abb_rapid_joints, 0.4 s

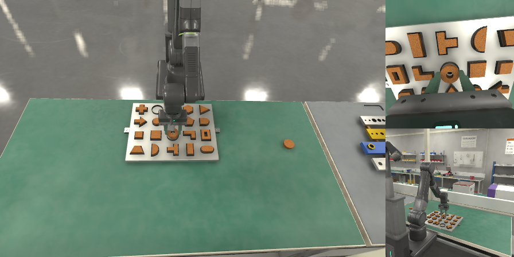R joints -3 30 108 0 42 3, 436 -43 53, -1 0 -100, 0 -100 0, 45. Torso joints 422. Base. Camera 1004 -47 853, -59 9 -80, 6 100 7
MoveAbsJ [-3.4,30.0,108.4,0.1,42.0,3.1], vmax, fine, tool0;
g_MoveTo 45.0;
Set_torso [421.5];
Set_base [0.0,0.0,0.0];

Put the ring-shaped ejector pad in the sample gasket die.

MoveAbsJ [-3.4,31.4,109.0,0.1,39.9,3.1], vmax, fine, tool0;
g_MoveTo 35.1;
